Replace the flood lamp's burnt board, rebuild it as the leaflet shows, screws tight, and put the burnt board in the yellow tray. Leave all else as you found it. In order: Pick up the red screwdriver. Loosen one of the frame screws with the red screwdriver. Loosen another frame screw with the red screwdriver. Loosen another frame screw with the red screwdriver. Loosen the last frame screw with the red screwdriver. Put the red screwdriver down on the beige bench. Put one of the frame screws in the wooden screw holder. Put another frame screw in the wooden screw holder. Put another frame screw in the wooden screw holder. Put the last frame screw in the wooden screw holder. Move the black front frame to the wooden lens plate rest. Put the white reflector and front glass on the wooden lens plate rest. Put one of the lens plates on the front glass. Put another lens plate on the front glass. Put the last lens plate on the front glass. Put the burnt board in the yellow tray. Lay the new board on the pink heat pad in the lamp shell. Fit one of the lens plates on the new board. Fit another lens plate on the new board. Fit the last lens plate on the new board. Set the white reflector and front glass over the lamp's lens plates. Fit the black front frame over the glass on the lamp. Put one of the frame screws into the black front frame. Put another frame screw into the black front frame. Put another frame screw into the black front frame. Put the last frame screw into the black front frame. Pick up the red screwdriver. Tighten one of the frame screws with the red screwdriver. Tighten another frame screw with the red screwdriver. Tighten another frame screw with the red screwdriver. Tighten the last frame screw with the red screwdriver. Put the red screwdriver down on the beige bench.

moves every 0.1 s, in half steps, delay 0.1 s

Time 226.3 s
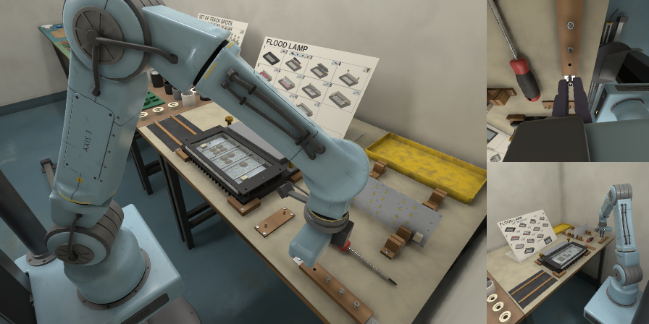C538 R530612322500600500437500423008e463517337

R500516500
hold
R499500502
hold
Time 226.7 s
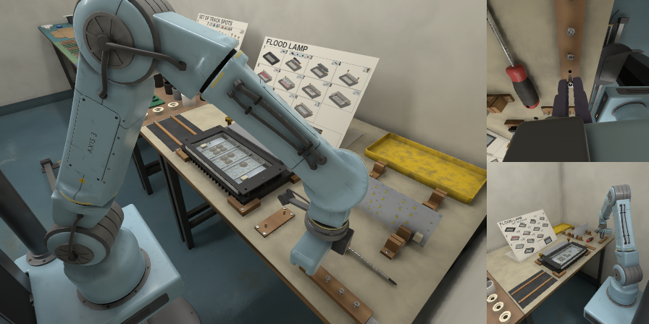C538 R530615322500600500436500423008e465518337

R500502500
R500510500
R497518501
R497518501
R500514500
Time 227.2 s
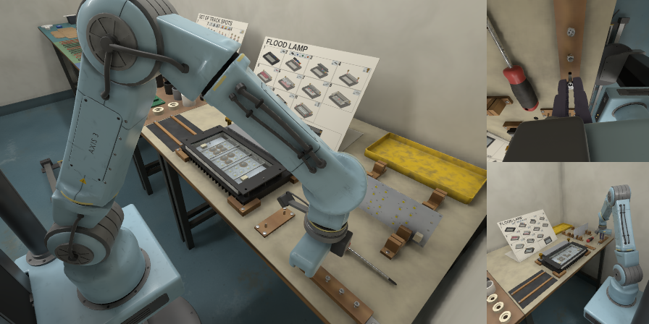C538 R530617322500600500436500423008e466518337

R500510500
R500504500
hold
hold
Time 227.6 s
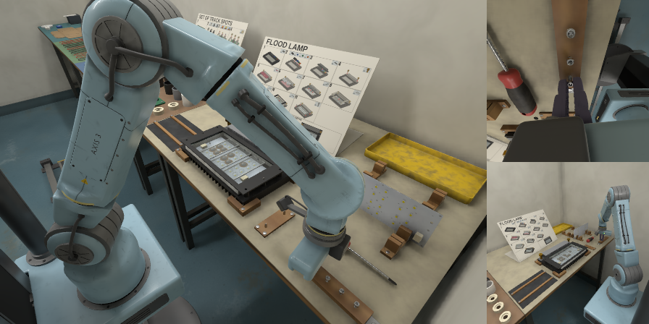C538 R530619322501600500436500423008e467519337

R500506500
R500510500
R500508500
R500502500500500500510
